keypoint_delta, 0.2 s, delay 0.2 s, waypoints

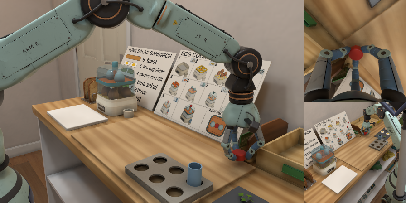R 239 351 660, 8 100 1, -88 6 47, 30, tips 0 -22 146, 21 12 146, -19 12 146. Base. Camera 395, 0 30 96, 100 0 0

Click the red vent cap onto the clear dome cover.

R451454561488501506513499493t500521489i472484483m527484483 B499500500
